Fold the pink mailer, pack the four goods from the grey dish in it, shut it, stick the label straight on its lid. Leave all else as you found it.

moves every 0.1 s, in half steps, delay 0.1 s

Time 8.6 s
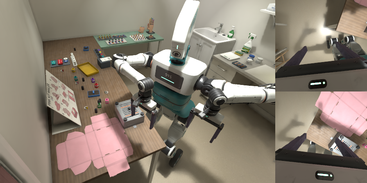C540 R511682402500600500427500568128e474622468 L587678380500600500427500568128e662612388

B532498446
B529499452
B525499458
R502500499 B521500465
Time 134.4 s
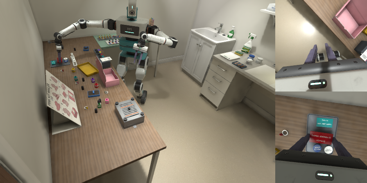C540 R293725647484598493460500592098e354643705 L505692589482598492404484522036e587647613

R548416490
R575444488
R597474489
R608492489
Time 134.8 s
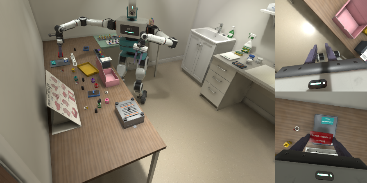C540 R303708645484598493460500592098e354640713 L505692589482598492404484522036e587647613

R611498488
R614502489
R613504492501498497500
R613504492
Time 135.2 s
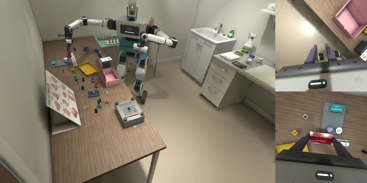C540 R327707643483598493460500592098e355642721 L505692589482598492404484522036e587647613

R612502490
R614502489
R614504489501498497500
R614502489e499484470
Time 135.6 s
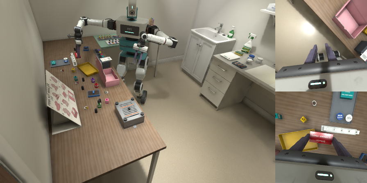C540 R351707641483598493459500591098e355642721 L505692589482598492404484522036e587647613

R613502492e498478462
R612502490
R612502490501498497500
R612500490
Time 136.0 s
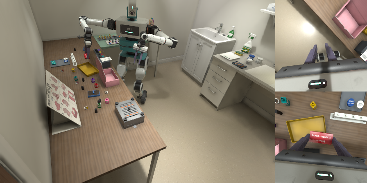C540 R376707639483598493459500591098e354638711 L505692589482598492404484522036e587647613

R610500491
R610502484e518472409
R607502477499498498500e530470398
R601502462e543472391
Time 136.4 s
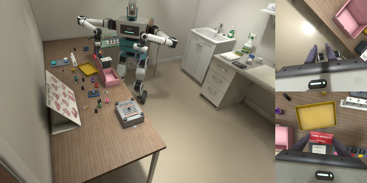C540 R400707637483598493458499591098e357633693 L505692589482598492404484522036e587647613

R594502443e550478392
R580502425e557484400
R567500413499498498500
R555500405
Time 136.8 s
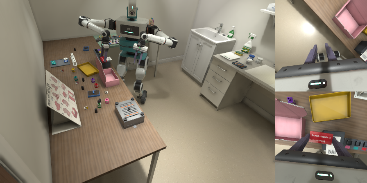C540 R420707625483598493457499590098e369627669 L505692589482598492404484522036e587647613

R546502400499498498500
R544504399499496498500
R543502397
R543502397
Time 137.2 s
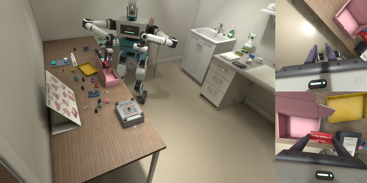C540 R432708604484599494456499590098e383629653 L505692589482598492404484522036e587647613

R542506399
R532526414
R522550435496498501500
R509572464
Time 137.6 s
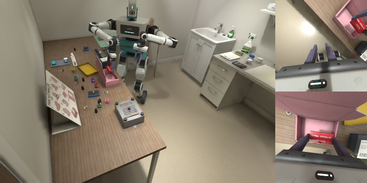C540 R442711584485599494456499590098e400633641 L506692589482598492404484522036e587647613

R501582487497498499500
R495576498
R496560500
R497542499
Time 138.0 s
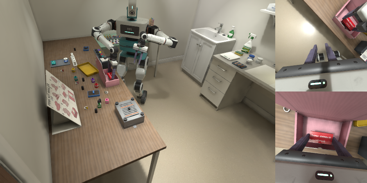C540 R443727579485599493455500589098e405642638 L505692589482598492404484522036e587647613

R500528500498500501514
R498514501
hold
hold
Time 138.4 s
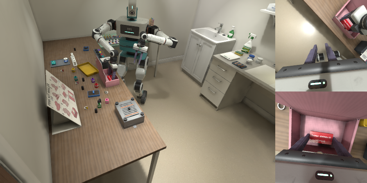C540 R443734579485598492455500589098e405646638 L505692589482598492404484522036e587647613

hold
hold
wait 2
R500478500 L525500499500496500500
R500454500 L555500498500492500500
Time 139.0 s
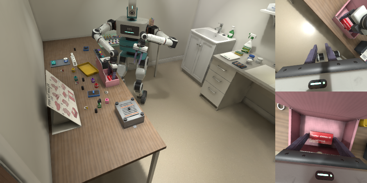C540 R443734579485598492455500589112e405646638 L505692589482598492404484522036e587647613

R503432501e496460501 L583498497500490500500
R503418503e497450503 L595498496500488500500
R496412517501500502500 L583500497500488500500
R488416535500500504494 L561500497500492500500
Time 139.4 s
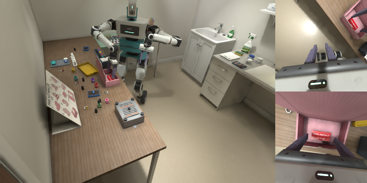C540 R444720579485598491454501589112e404638639 L522692589482598491402484514036e600647622

R473442562498500507500 L532500498
R460474585497500510489
R454494596496500510500
R455502598496500510494
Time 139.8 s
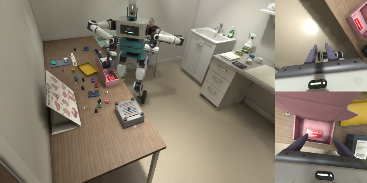C540 R438707592480597489454500589103e394628645 L530692588482598490402483511036e606647628

R455502598496500510500 L500500500500498500500
R453502598496502512495
R450502597498502512500
R446502592497500510496e454488553
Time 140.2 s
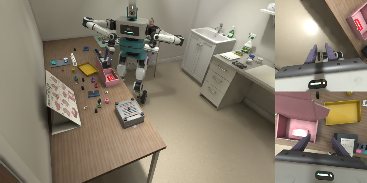C540 R428707613472595484454501589092e381625656 L530692588482598490402484510036e606647628

R433502580497500510500e448490564
R420502569499502509500
R409502551500502506500
R399502534500500504500
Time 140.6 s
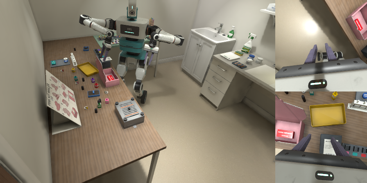C540 R413707631466592482454501589088e369624670 L530692588482598490402483510036e606647628

R394500516
R393500506
R392500500
R392500500e483530588
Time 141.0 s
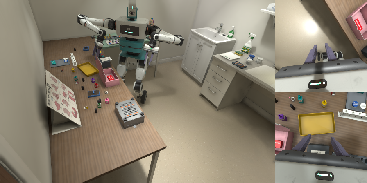C540 R391707635465592481454500589088e357630695 L530692588482598490402483510036e606647628

R392500500e491528579
R393500497e496530566
R393500497e500524558
R394498499
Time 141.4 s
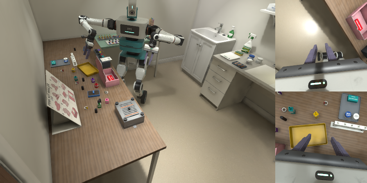C540 R367707635465592482454500589088e354637713 L530692588483598490402484510036e606647628

R394498499
R392500500
R392500498
R394500499
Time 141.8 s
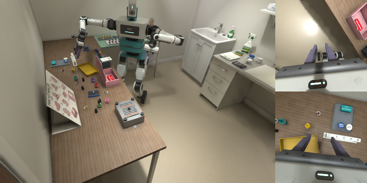C540 R340707635465592482454500589088e355642722 L530692588483598490402484510036e606647628

R394500499
R393498497
R393498497
R394500499
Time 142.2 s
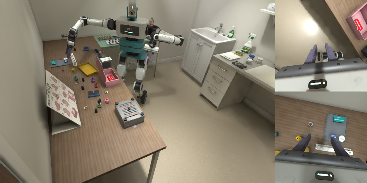C540 R319707634465592482454500589088e355642721 L530692588483598490402484510036e606647628

R393500497
R395500496e499482453
R399506501e502480450
R406514507
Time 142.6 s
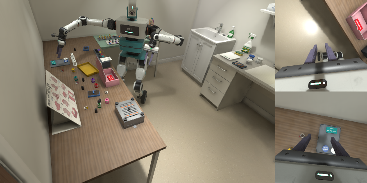C540 R296708634465592482454500589088e354639713 L530692588483598490402484510036e606647628

R424532520
R447548530
R468550532
R481542527
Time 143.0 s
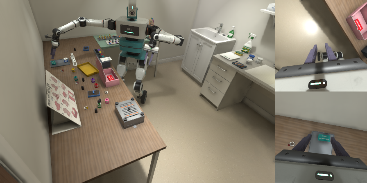C540 R279714639465592482454500589088e355640704 L530692588483598490402484510036e606647628

R491526516
hold
hold
hold
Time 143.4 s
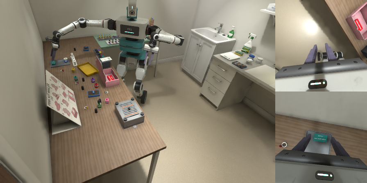C540 R276720643464591481454500589088e354642705 L530692588483598490402484510036e606647628

R501522497
R501544497
R499550498
R498544501
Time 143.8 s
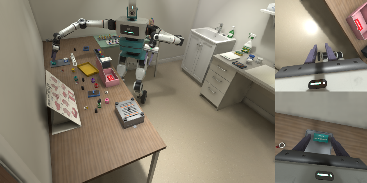C540 R276726642464591482454500589088e355643703 L530692588483598490402484510036e606647628

R500536500
R500530500
R500516500
hold
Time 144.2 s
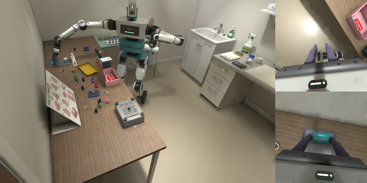C540 R276734642464591482454500589088e355647700 L530692588483598490402484510036e606647628

hold
R500500500500502500497
hold
hold
hold
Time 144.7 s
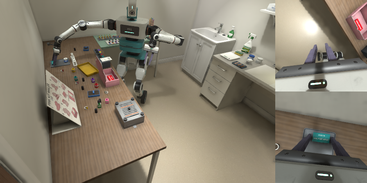C540 R276734642464591482455500589088e355647700 L530692588483598490402484510036e606647628

R500500500500500500497
hold
R500500500500500500497
hold
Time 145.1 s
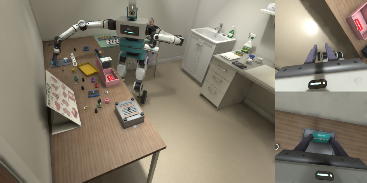C540 R276734642464591482455500589082e355647700 L530692588483598490402484510036e606647628

R500500500500500500497
hold
R500500500500500500497
hold
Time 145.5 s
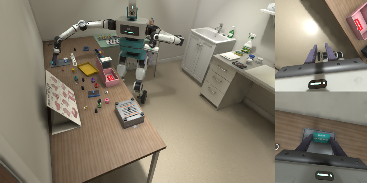C540 R276734642464591482455500589074e355647700 L530692588483598490402484510036e606647628

R500500500500500500497
hold
R500500500500500500497
R500500500500500500497
R500500500500500500497
R500500500500500500497
hold
R500498500500500500497
R500480500
R500458500
R502434495
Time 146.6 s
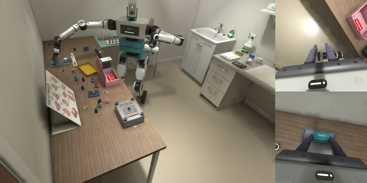C540 R276732642464591482455500589073e355646701 L530692588483598490402484510036e606647628

R508418493
R524410490
R546416490
R574444490
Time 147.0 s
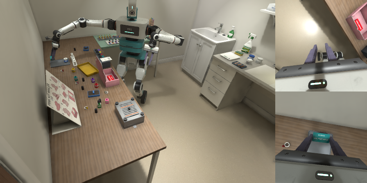C540 R279715641464591482455500589073e354641707 L530692588483598490402484510036e606647628

R597472494
R605490495
R610500495
R612504494
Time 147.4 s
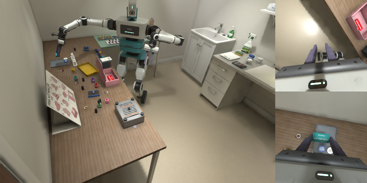C540 R298707639463591482455500589073e355642720 L530692588483598490402484510036e606647628

R613504496
R611504499501498497500
R611504497
R613504496
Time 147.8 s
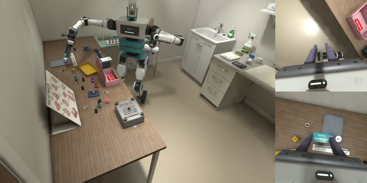C540 R322706639463591481455500589073e356644726 L530692588483598490402484510036e606647628

R614504495
R614506495
R613504496
R613504496e496480457
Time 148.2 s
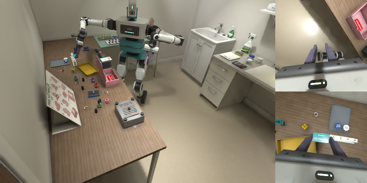C540 R346707638463591481455500589073e355644724 L530692588483598490402484510036e606647628

R613504496e496472446
R610502495e498468434
R611502497
R611502497
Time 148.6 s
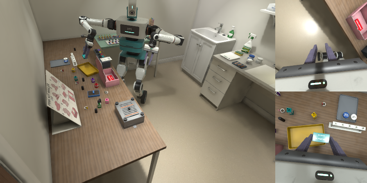C540 R371707637463591481455500589073e354638712 L530692588483598490402484510036e606647628

R610502495
R609502493e530464387
R610502489
R607500477
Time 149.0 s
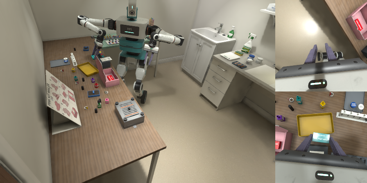C540 R395707636463591482454500589073e358631689 L530692588483598490402484510036e606647628

R602502464
R589502443
R578502426e571492414
R564502412e570498427
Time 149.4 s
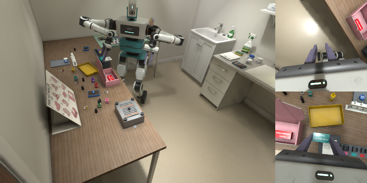C540 R417707628463591482455499589073e373627664 L530692588483598490402484510036e606647628

R554502403e563502441
R546502400 L500500500
R544502399
R543502397
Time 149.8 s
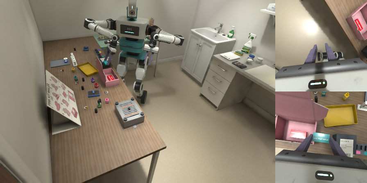C540 R430708609463591483455499589073e388627649 L530692588483598490402484510036e606647628

R542504399
R541512402
R535524411
R522550442
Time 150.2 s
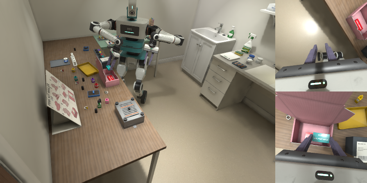C540 R440709587464592483455499589073e404631640 L530692588483598490402484510036e606647628

R506572472
R498572490
R497558497
R498542501
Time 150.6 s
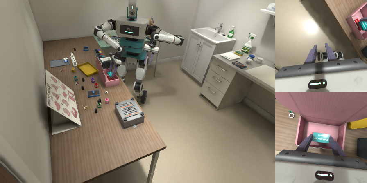C540 R443722579464591482455499589073e412640636 L530692588483598490402484510036e606647628

R498530501498500501512
R499516498
R499504498
hold
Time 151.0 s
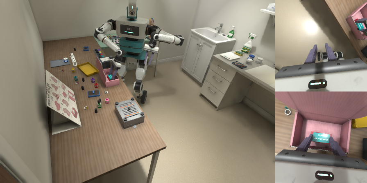C540 R443729579463591482455500589079e412643636 L530692588483598490402484510036e606647628

hold
hold
R500478500500500500497
R500454500
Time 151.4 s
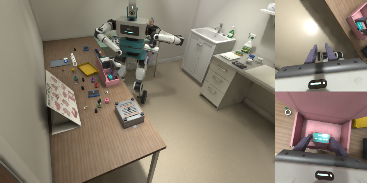C540 R443729579463591481455500589085e412643636 L530692588483598490402484510036e606647628

R503432501
R501422508502500499500
R490424530501508497500
R476438559501516497494
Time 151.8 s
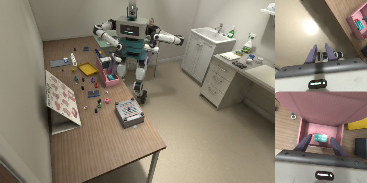C540 R443713580464591482455500589082e410636637 L530692588483598490402484510036e606647628

R463466581501520497500
R457490592502524495495
R455500598502528495500
R453500598502528495495
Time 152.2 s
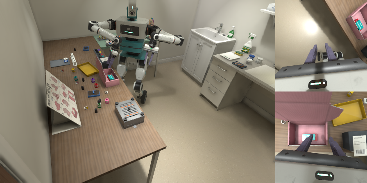C540 R435707598465593487470502595071e397630643 L530692588482598490402483510036e606647628

R454502600504526494500e437490547
R453502598504526494491
R447502594503528497500
R439502589503528497500
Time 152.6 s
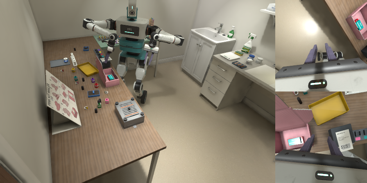C540 R424707619467594495489502599057e382628654 L530692588482598490402483510036e606647628

R425502577503526497500
R413502563503524497500
R403502543504522499500
R397502528502520499500
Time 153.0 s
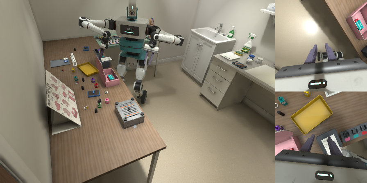C540 R407707635469595502508501600057e367630671 L530692588482598490402483510036e606647628

R394500516500518500500e463510586
R392500511501516502500
R393500508501516502500
R393500506501516502500
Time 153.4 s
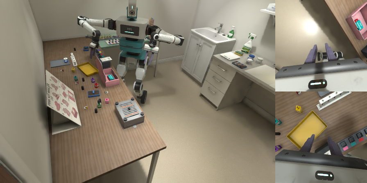C540 R384707638471595506521500598057e358633690 L530692588482598490402483510036e606647628

R393498506501514502500
R393500506501514502500
R395500507501516502500
R395500507499516503500
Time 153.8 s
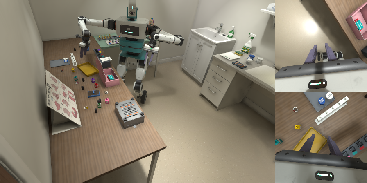C540 R360707639472595510533499594057e355637702 L530692588482598490402484510036e606647628

R393500506499516503500e498502518
R393500506501514502500e500496511
R395498505500514500500
R395500505499516503500
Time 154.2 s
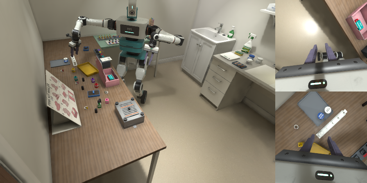C540 R336707641473595514544499590057e355637706 L530692588483598490402484510036e606647628

R397506511499514503500
R405514514499512503500
R423532524499508503500
R446548532499504503500
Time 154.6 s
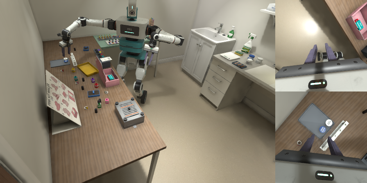C540 R315710644475595517553499585057e355638704 L530692588483598490402484510036e606647628

R467550535
R481542529
R491524516
R498508505500500500500
